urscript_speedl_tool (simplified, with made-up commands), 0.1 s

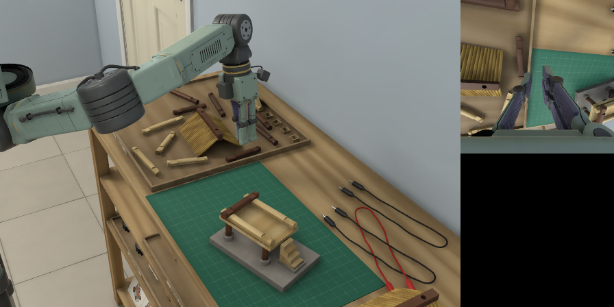R 40 690 1098, 12 97 -19, 56 -22 -80, 18. Base. Camera 779, 1 56 83, 100 -1 0

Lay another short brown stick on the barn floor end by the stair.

speedl(in_tool([0.057, -0.090, 0.053, -0.09, 0.01, 0.08]), a=5)
rq_move(216)
set_base([0.000, 0.000, 0.00])
